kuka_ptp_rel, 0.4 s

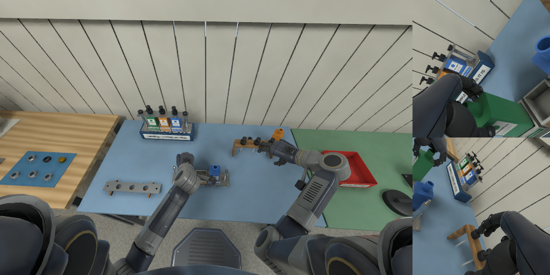R joints -6 10 44 103 47 -95 -82, 450 -252 227, 33 11 -94, 58 76 29, 70, tips 15 4 124, 24 89 125, 7 89 125, -10 40 66, -21 39 59. L joints 6 -8 -35 103 -41 -64 29, 425 120 139, 14 30 -94, -99 3 -14, 47, tips 15 -16 124, 24 -77 125, 6 -78 125, -10 -43 56, -22 -41 52. Torso joints 745. Base. Camera 107 3 798, 60 3 -80, 5 -100 0

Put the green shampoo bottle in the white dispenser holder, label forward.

R: GRIP(70.6)
L: PTP_REL {A1 0.08, A2 -0.67, A3 0.71, A4 -4.38, A5 -1.69, A6 4.23, A7 3.04}
L: GRIP(32.0)
